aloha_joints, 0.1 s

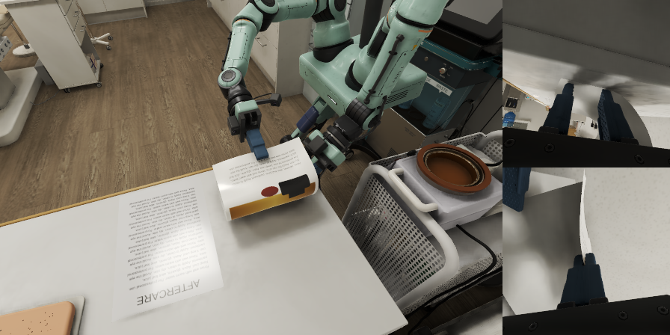R joints -20 76 33 57 37 28 -16, 412 376 898, 0 96 -26, 0 26 96, 2. L joints 40 19 -2 137 -34 -43 -6, 323 390 800, 77 10 -63, -12 99 0, 34. Torso joints 283. Camera 553 759 1308, -20 -64 -74, -95 33 -3
[0.701, 0.324, -0.034, 2.396, -0.596, -0.743, -0.102, 0.36, -0.343, 1.330, 0.578, 0.992, 0.651, 0.495, -0.280, 0.02, 0.283]

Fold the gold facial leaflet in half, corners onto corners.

[0.696, 0.335, -0.037, 2.392, -0.584, -0.728, -0.111, 0.36, -0.349, 1.337, 0.573, 0.977, 0.650, 0.503, -0.275, 0.00, 0.283]
